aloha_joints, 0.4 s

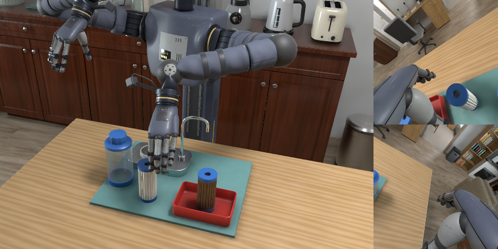R joints 109 36 -76 110 -103 97 -109, 509 -101 310, 0 0 -100, 100 0 0, 96, tips 15 -12 123, 21 106 124, 4 106 125, -13 107 122, -28 104 102. L joints 117 49 -117 103 68 -72 82, 598 280 165, 0 0 -100, -90 -43 0, 96, tips 15 13 123, 21 -103 125, 4 -106 126, -12 -107 122, -28 -105 102. Torso joints 640. Camera 1267 780 760, -73 -45 -51, -54 84 3
[2.044, 0.860, -2.050, 1.795, 1.193, -1.263, 1.437, 1.00, 0.015, 0.013, 0.123, 0.021, -0.103, 0.125, 0.004, -0.106, 0.126, -0.012, -0.107, 0.122, -0.028, -0.105, 0.102, 1.904, 0.622, -1.334, 1.911, -1.795, 1.701, -1.897, 1.00, 0.015, -0.012, 0.123, 0.021, 0.106, 0.124, 0.004, 0.106, 0.125, -0.013, 0.107, 0.122, -0.028, 0.104, 0.102, 0.640]

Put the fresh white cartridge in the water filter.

[2.015, 0.777, -2.030, 1.762, 1.197, -1.270, 1.489, 1.00, 0.015, 0.013, 0.122, 0.022, -0.106, 0.124, 0.004, -0.106, 0.126, -0.012, -0.107, 0.122, -0.028, -0.105, 0.103, 1.905, 0.621, -1.333, 1.910, -1.793, 1.703, -1.897, 1.00, 0.015, -0.012, 0.123, 0.021, 0.106, 0.124, 0.004, 0.106, 0.125, -0.013, 0.107, 0.122, -0.028, 0.104, 0.102, 0.640]
